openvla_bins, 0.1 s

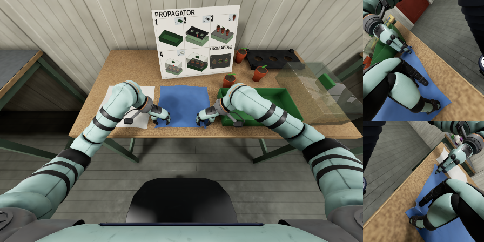R 97 14 546, -1 49 87, -100 -4 1, 14, tips 13 20 105, 12 56 106, 5 37 62. L -82 10 548, 1 49 87, -100 -3 2, 23, tips 12 -10 105, 12 -55 107, 5 -36 63. Base. Head 0 50. Camera 496, 0 -49 -87

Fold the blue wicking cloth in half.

128 128 128 128 128 128 30 128 129 128 128 128 128 128 128 128 128 128 128 128 128 128 30 129 123 127 129 133 125 127 128 127 128 128 128 128 128
